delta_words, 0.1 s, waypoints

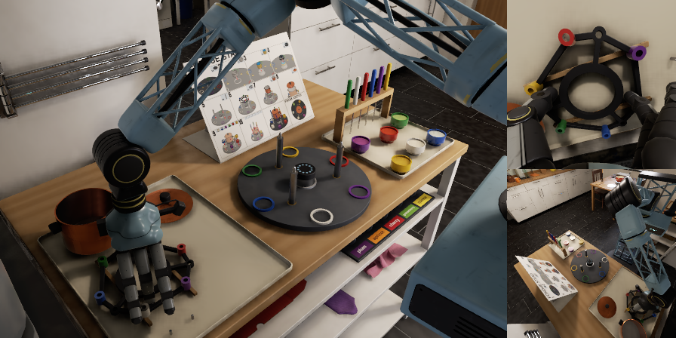R -227 699 631, 0 100 -3, 36 -3 -93, 122, tips 0 -74 176, 30 124 157, 0 71 178, -30 123 159. Camera 727, 0 57 82, 100 0 0

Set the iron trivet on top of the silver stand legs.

R down 1 tipaway 0 close 12t500508500i500500500m500492500r500502499
